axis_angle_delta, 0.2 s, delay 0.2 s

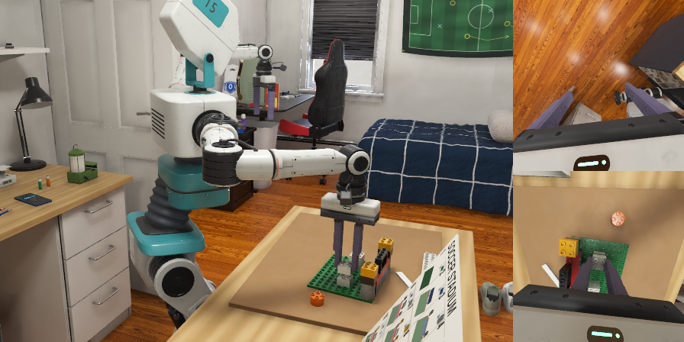R 245 -581 73, 0 0 -100, -62 78 0, 30. L 478 402 267, 0 0 -100, 0 -100 0, 128. Base. Camera -394 -1460 610, 40 88 -28, 91 -41 1

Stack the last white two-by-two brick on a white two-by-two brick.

right position: 0.1 0.0 -0.9; gripper: 0.0
left position: 0.0 0.0 0.0
base: 0.0 0.0 0.0
